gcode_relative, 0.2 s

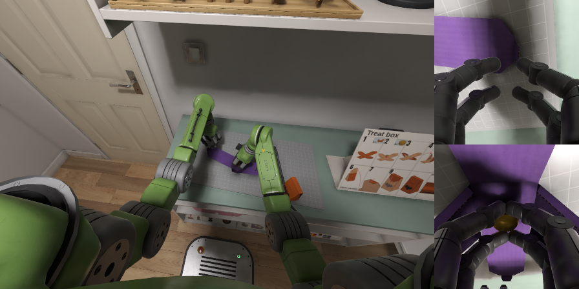R 516 -35 832, 8 25 -96, -95 32 0, 0, tips 19 -7 146, 18 6 146, -18 8 145, -18 -5 145. L 596 116 856, -4 -10 -99, 32 94 -11, 15, tips 19 17 145, 18 -14 144, -18 -14 144, -18 14 144. Base. Camera 106 11 1531, 58 9 -81, 15 -99 0

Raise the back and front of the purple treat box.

T2 G91 G1 X-1.6 Y4.2 Z-4.3 A-7.3 B2.4 C-0.1 S21.7
T2 M100 (thumb) 0.0 3.7 2.0
T2 M100 (index) 0.0 -6.7 3.0
T2 M100 (middle) 0.0 -6.7 3.0
T2 M100 (ring) 0.0 6.7 3.0
